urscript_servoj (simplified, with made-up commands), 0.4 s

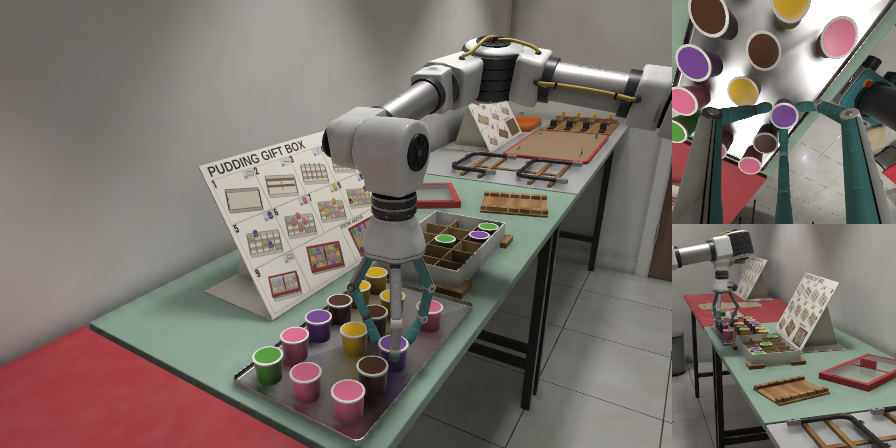R joints 110 5 -103 89 -79 78 83, 469 144 45, 0 0 -100, -100 2 0, 42, tips 0 -28 199, 24 13 200, -24 13 200. Torso joints 232. Base. Camera 204 710 482, 50 -79 -37, -85 -52 -4
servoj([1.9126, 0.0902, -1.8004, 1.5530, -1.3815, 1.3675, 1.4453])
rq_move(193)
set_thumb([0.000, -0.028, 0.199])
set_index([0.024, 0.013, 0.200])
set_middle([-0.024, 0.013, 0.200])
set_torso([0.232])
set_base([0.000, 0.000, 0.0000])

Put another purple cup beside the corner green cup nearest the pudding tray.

servoj([1.9257, 0.0941, -1.7899, 1.5548, -1.3694, 1.3800, 1.4428])
rq_move(218)
set_thumb([0.000, -0.019, 0.197])
set_index([0.013, 0.007, 0.197])
set_middle([-0.013, 0.007, 0.197])
set_base([0.000, 0.000, 0.0002])
